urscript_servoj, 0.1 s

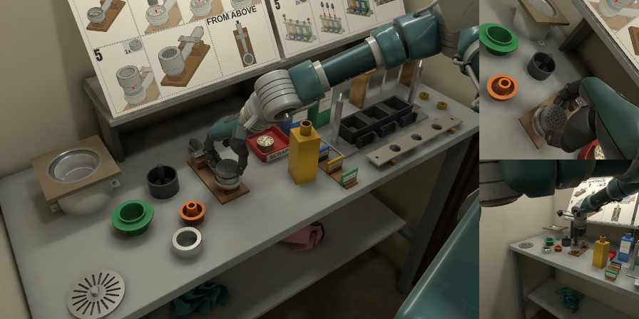R joints 104 55 -124 106 -122 40 -121, 577 -192 78, 0 1 -100, 98 20 1, 44, tips 15 17 124, 24 76 125, 6 76 125, -10 43 56, -22 42 51. Torso joints 708. Camera 84 276 680, 53 -54 -66, -73 -68 -3
servoj([1.8230, 0.9595, -2.1625, 1.8583, -2.1285, 0.7024, -2.1203])
rq_move(139)
set_thumb([0.015, 0.017, 0.124])
set_index([0.024, 0.076, 0.125])
set_middle([0.006, 0.076, 0.125])
set_ring([-0.010, 0.043, 0.056])
set_little([-0.022, 0.042, 0.051])
set_torso([0.708])

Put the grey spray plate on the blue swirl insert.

servoj([1.8248, 0.9615, -2.1624, 1.8595, -2.1261, 0.7029, -2.1226])
rq_move(130)
set_thumb([0.015, 0.015, 0.125])
set_index([0.024, 0.078, 0.126])
set_middle([0.006, 0.078, 0.125])
set_ring([-0.011, 0.043, 0.056])
set_little([-0.021, 0.042, 0.051])
